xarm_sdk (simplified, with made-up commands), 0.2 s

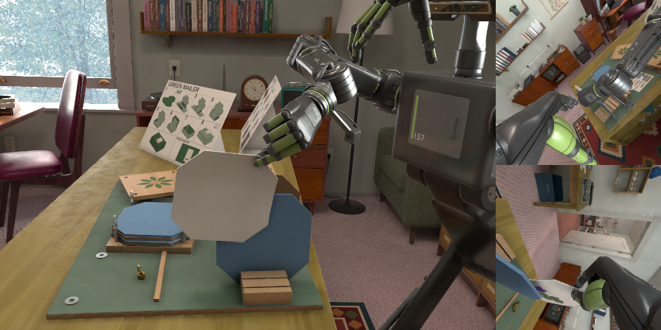R 634 90 273, 76 -32 -57, 40 92 1, 0, tips 14 41 124, 17 52 125, 6 45 62, -10 43 56, -22 41 51. L 461 204 460, 0 0 -100, -83 56 0, 96, tips 15 12 123, 21 -106 124, 4 -106 125, -13 -107 122, -28 -104 102. Base. Camera 998 764 508, -43 -85 -31, -90 44 2
right.set_servo_cartesian([633.9, 90.1, 272.6, 178.6, 55.4, 155.4])
right.set_gripper_position(0)
right.move_thumb(14.3, 40.7, 123.7)
right.move_index(17.1, 51.6, 125.2)
right.move_middle(6.2, 45.2, 62.4)
right.move_ring(-10.0, 43.1, 55.9)
right.move_little(-21.6, 41.5, 50.9)
left.set_servo_cartesian([460.6, 203.6, 459.6, 179.9, 0.1, -124.3])
left.set_gripper_position(850)
left.move_thumb(15.0, 12.0, 123.1)
left.move_index(21.1, -105.6, 124.2)
left.move_middle(4.0, -106.2, 125.3)
left.move_ring(-12.5, -106.9, 121.5)
left.move_little(-28.1, -104.4, 102.2)
base.move(0.0, 0.0, 0.0)

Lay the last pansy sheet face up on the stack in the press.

right.set_servo_cartesian([682.7, 70.3, 280.5, 178.6, 61.4, 155.4])
right.move_thumb(17.8, 63.3, 114.0)
right.move_index(21.0, 28.3, 113.5)
right.move_middle(6.2, 44.5, 63.1)
right.move_ring(-10.1, 43.5, 55.6)
right.move_little(-21.2, 41.5, 50.9)
left.set_servo_cartesian([461.3, 203.3, 459.3, 179.8, 0.1, -124.3])
